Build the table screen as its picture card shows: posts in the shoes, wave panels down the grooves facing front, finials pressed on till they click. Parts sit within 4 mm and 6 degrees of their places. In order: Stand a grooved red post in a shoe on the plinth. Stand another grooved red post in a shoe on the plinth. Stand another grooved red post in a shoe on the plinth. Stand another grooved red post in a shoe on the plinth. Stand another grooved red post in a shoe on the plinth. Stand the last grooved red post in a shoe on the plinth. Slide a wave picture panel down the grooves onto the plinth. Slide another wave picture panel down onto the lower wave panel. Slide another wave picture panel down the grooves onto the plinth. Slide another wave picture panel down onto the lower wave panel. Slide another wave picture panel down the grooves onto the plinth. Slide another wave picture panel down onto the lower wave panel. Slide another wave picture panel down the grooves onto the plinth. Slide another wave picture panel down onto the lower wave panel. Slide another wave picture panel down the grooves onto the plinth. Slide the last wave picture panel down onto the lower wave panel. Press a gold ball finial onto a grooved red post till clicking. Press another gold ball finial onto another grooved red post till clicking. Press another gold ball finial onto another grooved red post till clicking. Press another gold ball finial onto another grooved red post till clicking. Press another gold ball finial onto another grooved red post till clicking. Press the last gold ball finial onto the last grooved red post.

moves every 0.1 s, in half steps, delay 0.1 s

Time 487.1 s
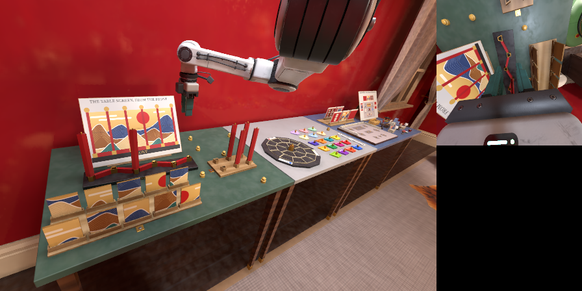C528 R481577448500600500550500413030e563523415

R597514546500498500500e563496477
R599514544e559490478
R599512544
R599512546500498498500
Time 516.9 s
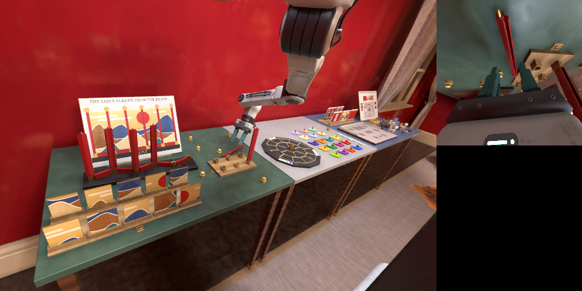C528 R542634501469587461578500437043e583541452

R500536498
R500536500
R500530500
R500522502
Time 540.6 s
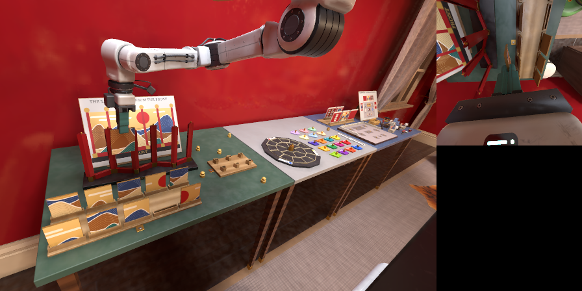C528 R425578400495600496566500425004e497515452

R411452549497490505500e461456482
R413452547499490504500
R424458541499492504500
R439468533498494502500
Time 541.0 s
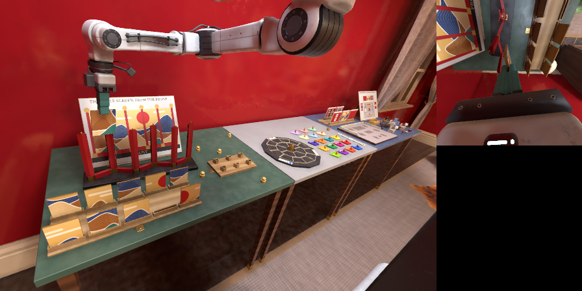C528 R407568410494600493571500430004e489507448

R463488520
R481506509500498502500
R495510505
hold
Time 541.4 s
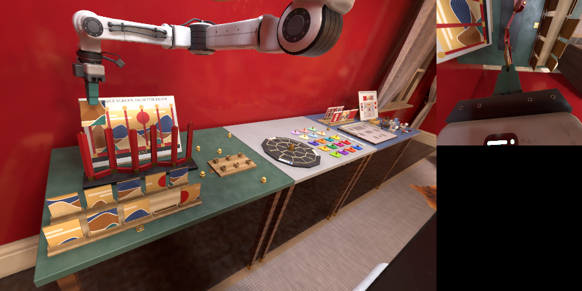C528 R400567414493599492573500432004e486507445

R502500500
hold
hold
hold
R502510498
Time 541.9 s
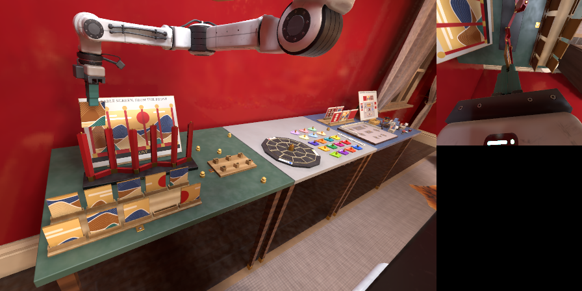C528 R400567414493599492573500432004e486507445

R504518497502500498500
R502520498
R500514500
R502510502
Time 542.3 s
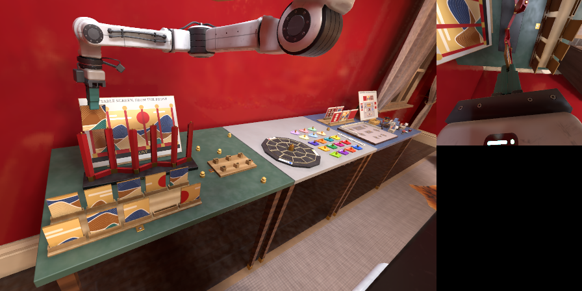C528 R400571414494600493573500432004e486509444

R504506501
R504504501
R502504502
R500506502
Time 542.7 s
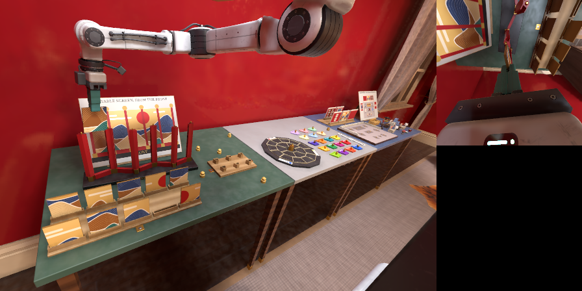C528 R401572414494600493573500432004e486510445

R498508498502500498500
R495514495507500493500
R494518491509500490500
R495528493509500492500e475498474
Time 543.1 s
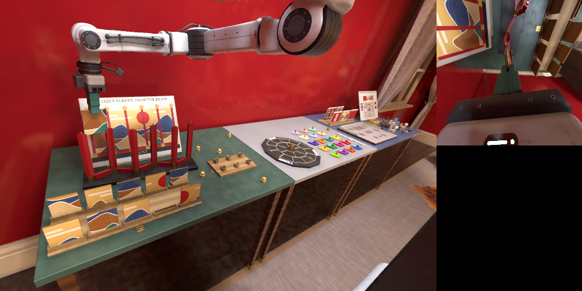C528 R400575413498600497573499432004e483510441

R495538495507500495500
R497550496506500497500
R500560498
R500570500
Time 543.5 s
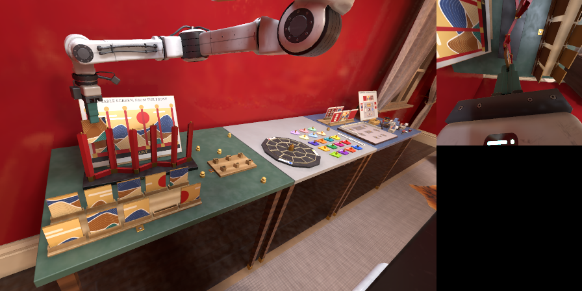C528 R399586413501600501573500432004e480514436

R500576498
R500578500e496534478
R500572500
R500562500
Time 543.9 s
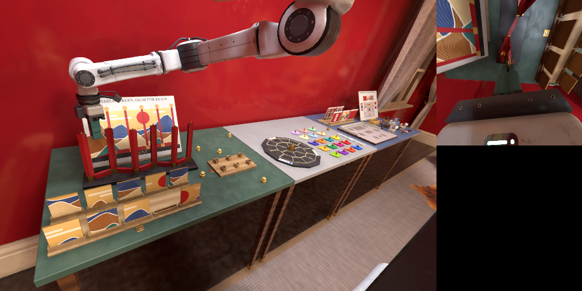C528 R399602413501600501573500432004e479521432

R502552500
R500536500
R500524498
R500510500
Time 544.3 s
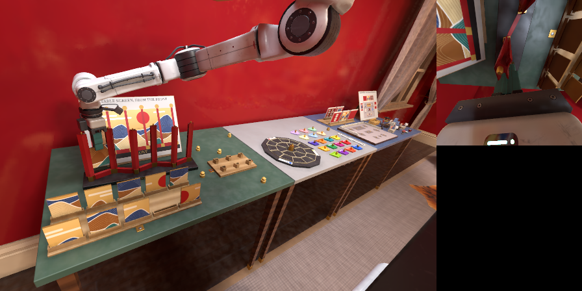C528 R399611412501600501573500432004e479526428

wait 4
R500500500500500500512
hold
hold
hold
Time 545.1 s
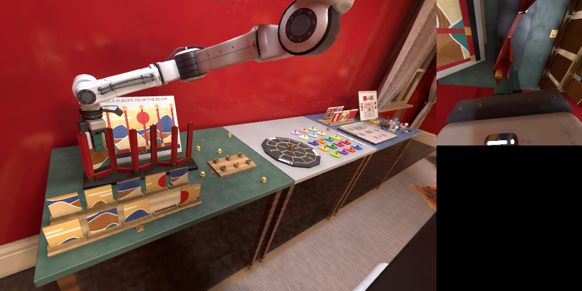C528 R399611413501600501573500432004e479526428

hold
hold
R500496500
R500486500
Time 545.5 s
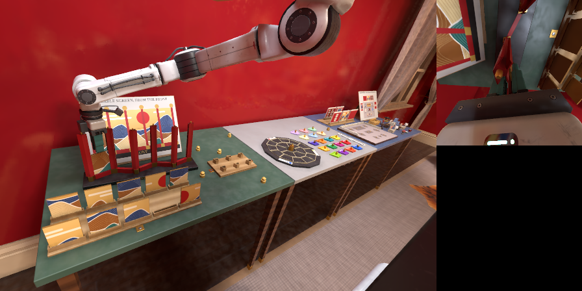C528 R399611413501600501573500432016e479526428

R500470500
R502442500e500468524
R502418500e503456532
R502404500e503450532
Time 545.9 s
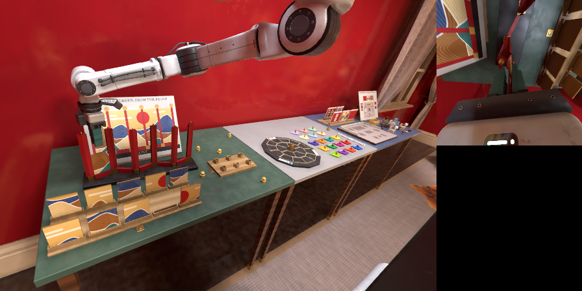C528 R399600412500600501573500432016e480520433

R504402499500500498504e505452528
R514412500e511456531
R526434500498504500500
R540476495498506500500
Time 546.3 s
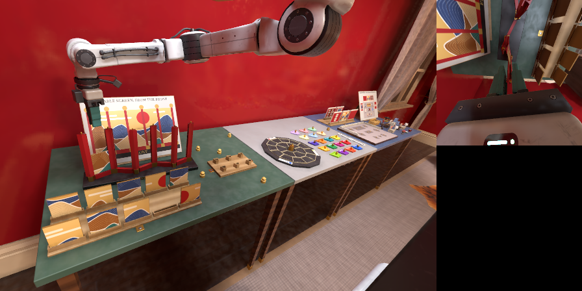C528 R402582412500600500572500431016e483512440

R550514483500508500500
R546544460500512500500
R536560437500514500500e509540492
R526568425500514498500e494542475
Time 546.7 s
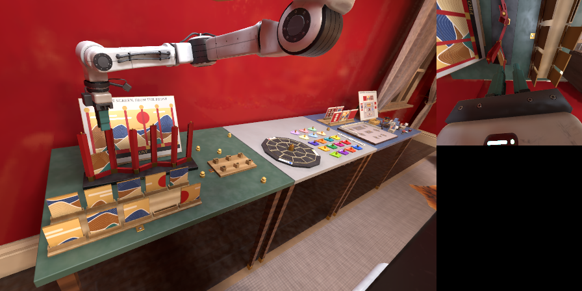C528 R411589405500600500566500425020e487518443

R519568420500514500500e486542466
R513568419500514500500
R513566419500512500500
R511566419498512502500
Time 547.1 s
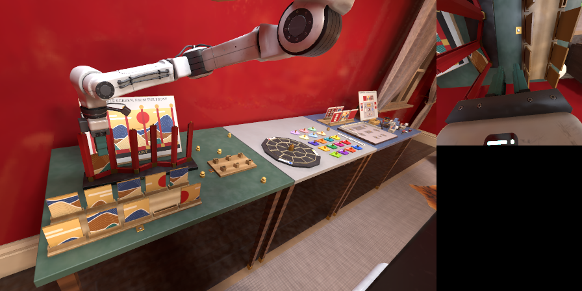C528 R414603388501600500559500419020e484527434

R511564423498512502500
R508562440500510500500e488534455
R505558459500506500500e492526463
R503554481
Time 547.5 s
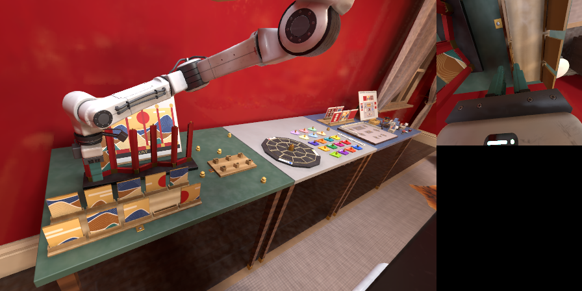C528 R416617375500600500553500415020e482535425

R501550494
R500542500
R500530500
R500516500
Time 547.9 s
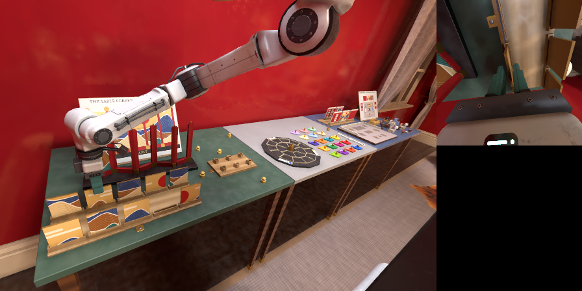C528 R416626374500600500553500415020e482540421

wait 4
R500500500500500500480
hold
hold
hold
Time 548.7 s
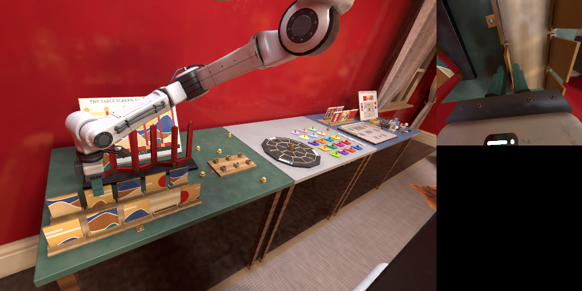C528 R416627374500600500553500415020e482540420

hold
hold
hold
hold
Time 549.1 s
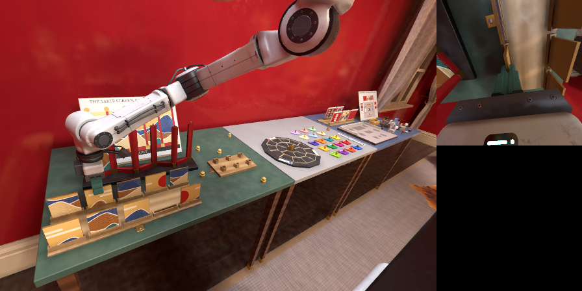C528 R416627374500600500553500415004e482540420

R500490500
R500476500
R500452500e495476519
R500424500e492464528
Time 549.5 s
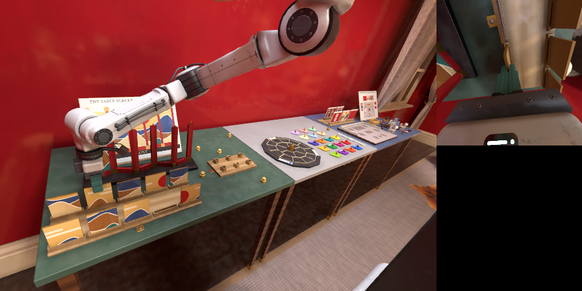C528 R416622374500600500553500415004e482538423

R500404502e493456534
R497394509e493452534
R493392517500496500500e495448533
R487394533498494500500e498444537
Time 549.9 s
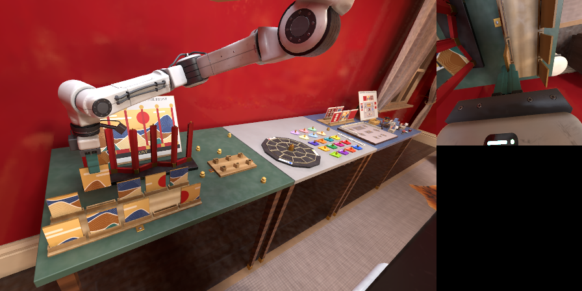C528 R415600376499600500554500416004e481528430

R482404548498490502500e502446538
R474414563498488502500e511452539
R470424572497486505500e512454536
R465436583497484505500e514458534
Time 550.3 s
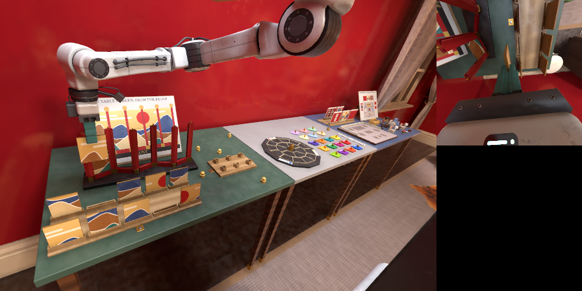C528 R410582388497600498561500420004e483517438

R464444587497484505500e513462530
R462446590495484505500e513466526
R465450583495484505500e510468521
R471460570497486505500e504472513
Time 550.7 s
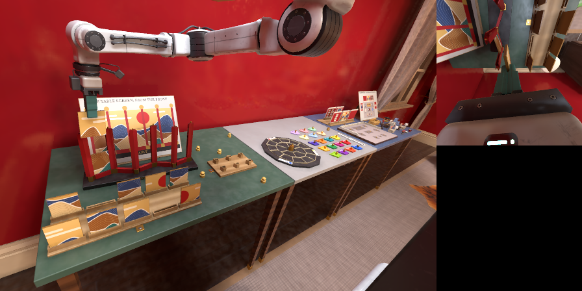C528 R402570407494600494570500428004e485510444

R482478548499490504500
R490498524
R495510509
hold
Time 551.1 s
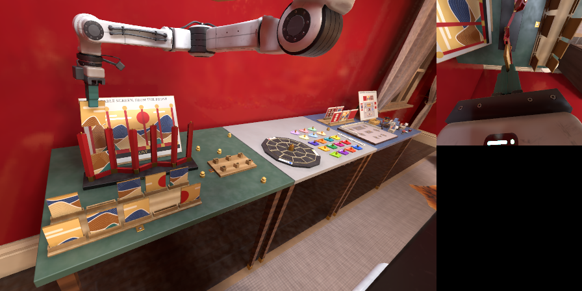C528 R400569413492599493573500432004e486508445

hold
hold
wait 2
R502510500500498498500
R502518500
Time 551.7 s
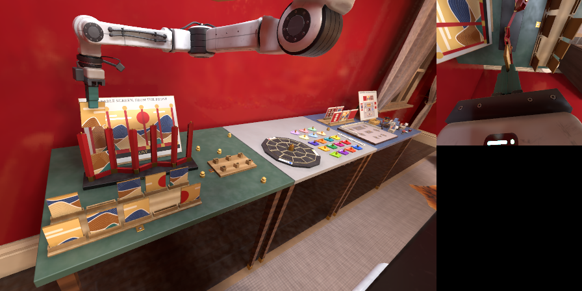C528 R400570413493599493573500432004e486509444

R502520500
R502514500
R502508502
R502506502
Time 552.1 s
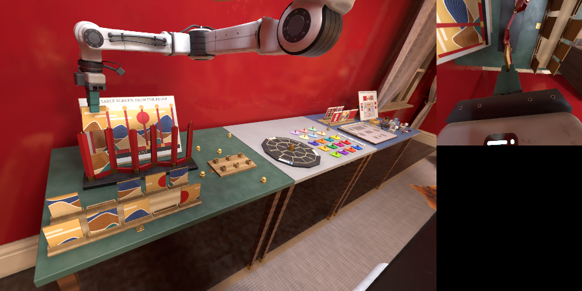C528 R400573414493599493573500432004e486511444

R502504502
R502504502
R502506502500500498500
R500508498504500497500
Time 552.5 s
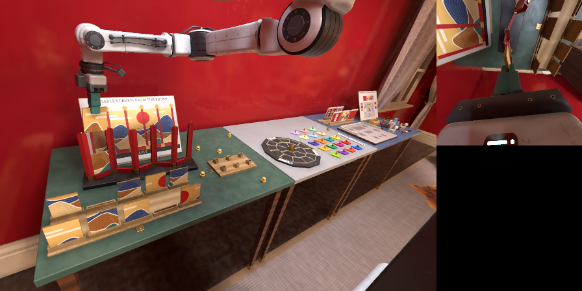C528 R400574414494600492573499432004e486511444

R495514495507500495500
R493518493509500492500
R495528495509500490500
R497538494507500493500
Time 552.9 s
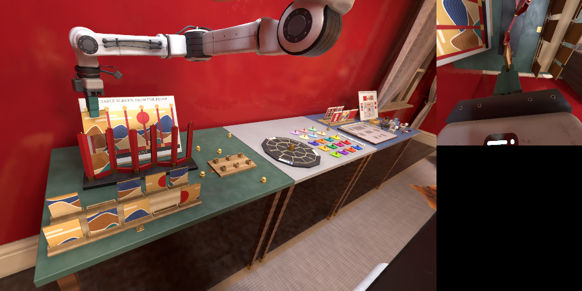C528 R399579413499600498573499432004e482512439

R497548496
R498554498502500500500e495520485
R500552498
R502548500
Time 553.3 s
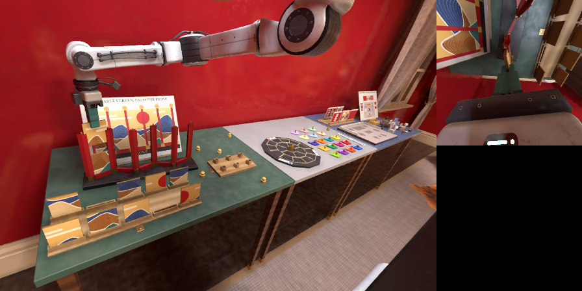C528 R399590412501600500573499432004e480516435

R500538502
R500526500
R500514498
R500508500
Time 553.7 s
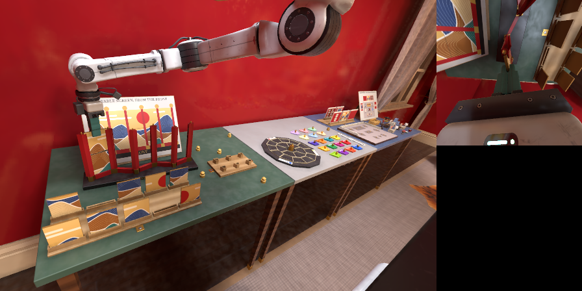C528 R399596412501600500573499432004e480520433

hold
hold
hold
R502500500500500500512
hold
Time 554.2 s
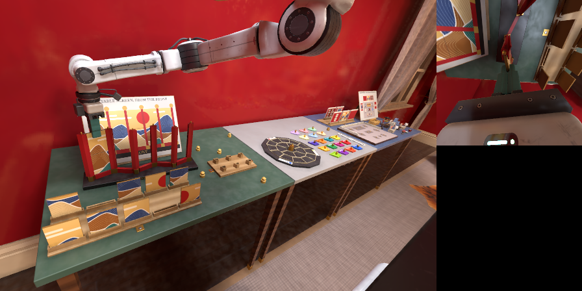C528 R399596412501600500573499432004e480520433

hold
hold
hold
hold
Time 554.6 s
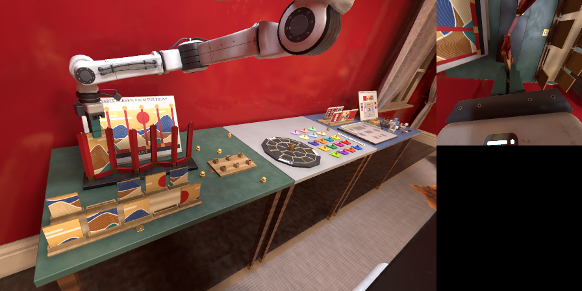C528 R399596412501600500573499432016e480520434

R500498498
hold
R500490500
R500476500
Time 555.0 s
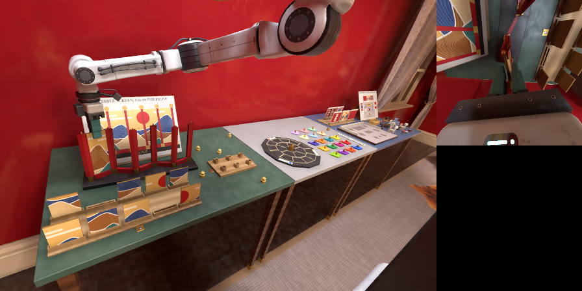C528 R399596412501600500573499432016e480520434

R500450500
R502420502e500456522
R516406501500502500500e510450535
R535412500500504500500e526460544
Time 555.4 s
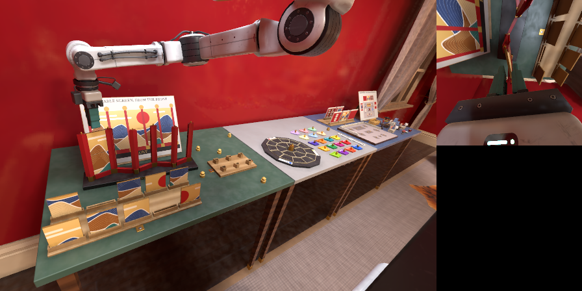C528 R400581412500600500573500432016e481512438

R560444498500506500504e541480552
R583486498500508500500e558506557
R597526500500510498500e568524555
R601550499500510498500
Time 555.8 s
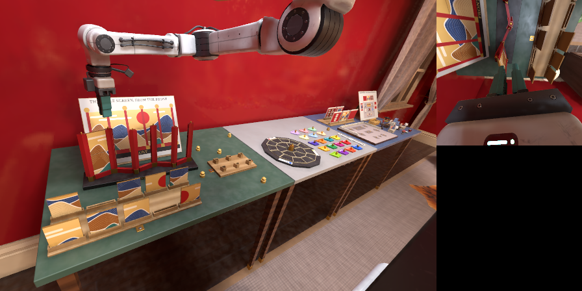C528 R416576412500600500569500428016e493512450

R599562497500510498500
R599564497498510500500
R597564498500510500500
R597562498500510500500e575540524
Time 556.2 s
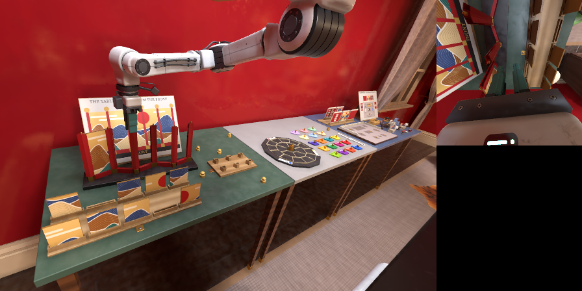C528 R437589412500600500564500423020e509523457

R597562496500510498500
R597562498500510498500
R597562498500508500500
R597562498500508500500
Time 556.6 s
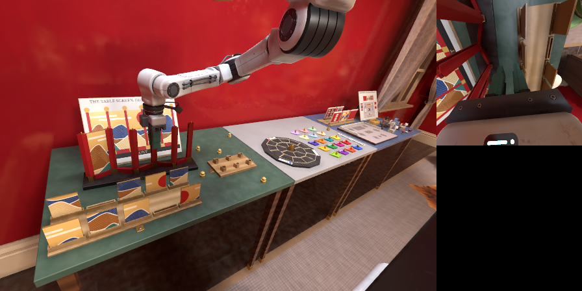C528 R457603411500600500558500419020e527531461

R593560498500510500500
R585558498500510500500e573526500
R563556500
R533558501500502498500
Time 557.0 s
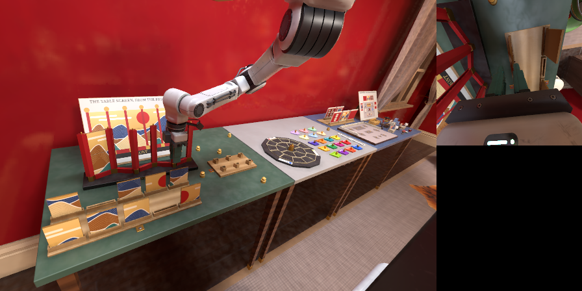C528 R474615411499600500553500415020e542538460

R510554500
R502544500
R502528500
hold
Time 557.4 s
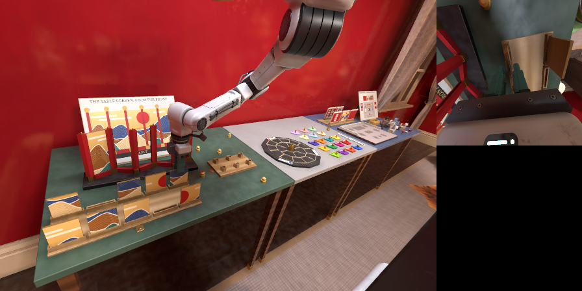C528 R476625411500600500553500415020e543542458

hold
hold
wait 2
R500500500500500502480
hold
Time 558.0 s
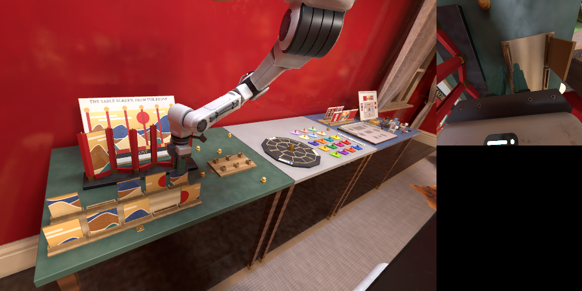C528 R476625411500600500553500415020e543542458

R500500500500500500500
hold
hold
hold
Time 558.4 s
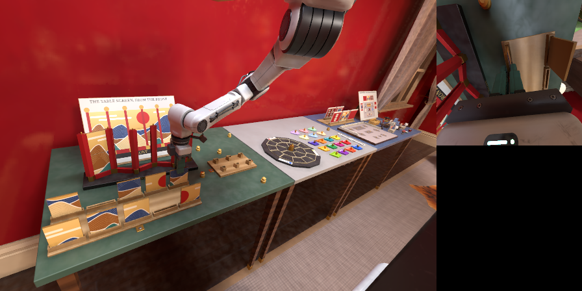C528 R476625411500600500553500415005e543542458

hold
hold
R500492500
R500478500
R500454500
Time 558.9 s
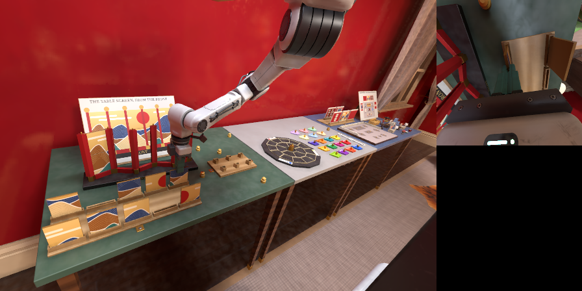C528 R476624411500600500553500415004e543541459

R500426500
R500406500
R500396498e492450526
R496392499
